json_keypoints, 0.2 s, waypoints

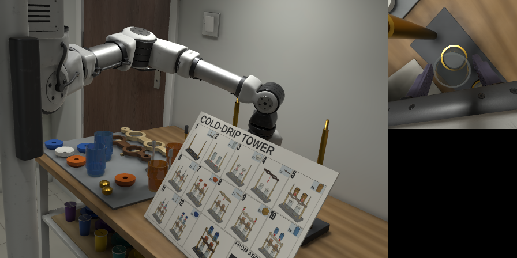R 756 -210 100, 15 18 -97, 77 -64 0, 71. Base. Camera -218 -710 548, 77 56 -30, 60 -79 8
{"arm": {"points": [737.9, -231.8, 217.1, 721.0, -180.8, 100.5, 791.0, -239.2, 100.5]}, "base": [0.0, 0.0, 0.000]}

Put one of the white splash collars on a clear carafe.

{"arm": {"points": [738.0, -231.7, 237.3, 721.2, -180.9, 120.7, 791.2, -239.3, 120.7]}}
